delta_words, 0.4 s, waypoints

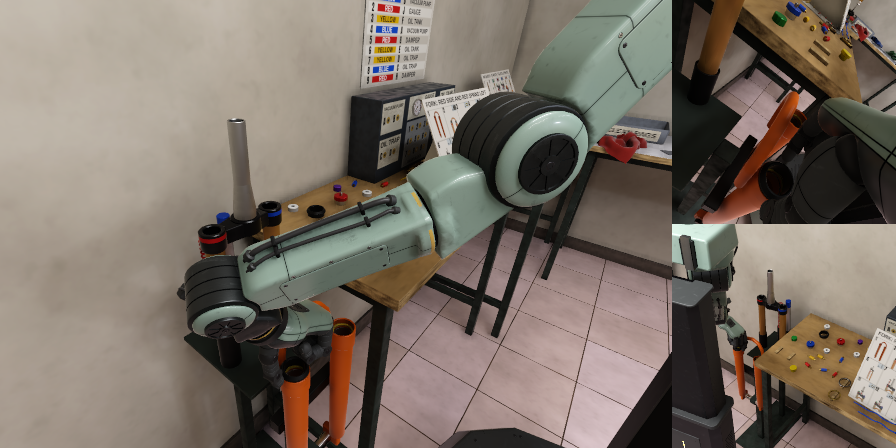R -52 483 409, 0 100 0, 63 0 78, 34, tips 19 19 149, 19 93 150, 8 52 87, -13 49 77. Base. Camera 622, 2 48 88, 100 -3 0

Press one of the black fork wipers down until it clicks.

R right 1 up 13 near 1 tipaway 0 open 1t500500500i500499500m500500502r500500503
